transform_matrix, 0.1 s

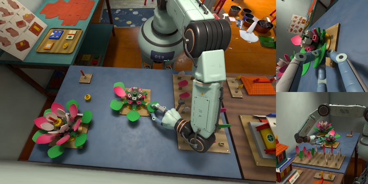R 422 -53 55, -62 -70 -35, 20 29 -93, 0, tips 0 -9 147, 6 4 146, -6 5 145. Base. Camera 687 -99 652, -50 -5 -86, -7 100 -1
matrix: -0.756 0.203 -0.622 0.422 0.653 0.292 -0.699 -0.053 0.039 -0.935 -0.353 0.055; gripper: 0.000; thumb: 0.000 -0.009 0.147; index: 0.006 0.004 0.146; middle: -0.006 0.005 0.145
base: 0.000 0.000 0.000

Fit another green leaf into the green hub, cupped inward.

matrix: -0.756 0.204 -0.622 0.420 0.653 0.292 -0.699 -0.058 0.039 -0.934 -0.354 0.053; thumb: 0.000 0.001 0.141; index: -0.001 -0.005 0.141; middle: 0.002 -0.002 0.139
